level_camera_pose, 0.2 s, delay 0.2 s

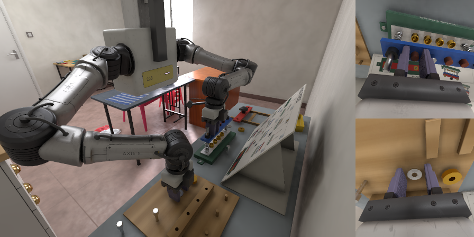R -14 452 368, 0 100 0, 58 0 81, 38. L 126 360 580, 0 100 -1, 61 1 79, 23. Base. Camera 472, -2 47 88, 100 4 0
R496613342500600500558500581038 L532590395500600499561501579023 B500500500

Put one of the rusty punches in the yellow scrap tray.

R497613342 L532590395500600499561501579000
